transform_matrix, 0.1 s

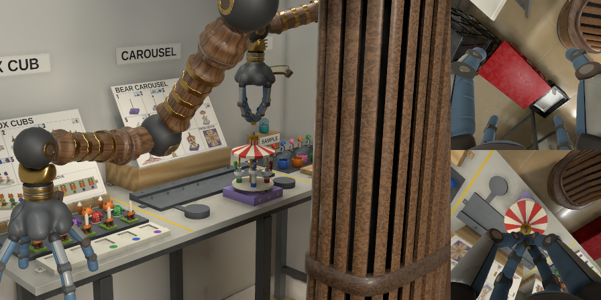R 563 -234 1079, 1 1 -100, -7 100 1, 17, tips 0 -18 178, 10 0 179, 0 19 178, -11 0 179. L 249 653 900, 0 0 -100, 0 -100 0, 195, tips 0 110 179, 110 0 179, 0 -110 179, -110 0 179. Base. Camera -886 1140 1487, 73 -63 -25, -65 -76 0
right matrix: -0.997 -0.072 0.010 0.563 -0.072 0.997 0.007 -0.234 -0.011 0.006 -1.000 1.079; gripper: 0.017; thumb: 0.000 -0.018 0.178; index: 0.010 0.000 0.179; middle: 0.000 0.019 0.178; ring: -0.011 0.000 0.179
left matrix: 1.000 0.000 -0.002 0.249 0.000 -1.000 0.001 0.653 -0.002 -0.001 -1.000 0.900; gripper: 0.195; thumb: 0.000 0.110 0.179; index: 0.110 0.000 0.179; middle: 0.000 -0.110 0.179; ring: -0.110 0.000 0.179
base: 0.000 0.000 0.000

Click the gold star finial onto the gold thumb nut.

right matrix: -0.998 -0.070 0.008 0.563 -0.070 0.998 0.009 -0.234 -0.008 0.008 -1.000 1.080; gripper: 0.002; thumb: 0.000 -0.004 0.171; index: -0.011 0.000 0.164; middle: 0.000 -0.002 0.166; ring: 0.011 0.000 0.165
left matrix: 1.000 0.000 -0.002 0.249 0.000 -1.000 0.002 0.653 -0.002 -0.002 -1.000 0.900
